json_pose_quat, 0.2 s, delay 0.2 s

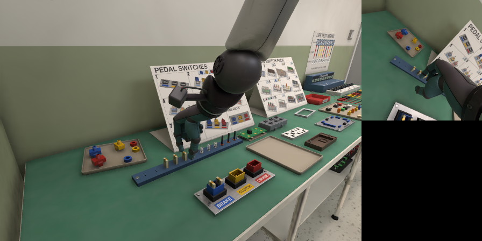R 480 -167 88, 3 0 -100, 92 -39 3, 13, tips 15 27 125, 15 66 126, 6 44 74, -10 40 66, -21 39 59. Base. Camera 265 191 330, 50 -78 -36, -84 -54 0
{"arm": {"position": [0.480, -0.167, 0.088], "rotation": [0.008, 0.832, 0.554, 0.011], "gripper": 0.013, "thumb": [0.015, 0.027, 0.125], "index": [0.015, 0.066, 0.126], "middle": [0.006, 0.044, 0.074], "ring": [-0.010, 0.040, 0.066], "little": [-0.021, 0.039, 0.059]}, "base": [0.000, 0.000, 0.000]}

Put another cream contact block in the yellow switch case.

{"arm": {"position": [0.547, -0.171, 0.059], "rotation": [0.012, 0.829, 0.559, 0.007], "index": [0.015, 0.067, 0.126], "ring": [-0.010, 0.040, 0.065]}}
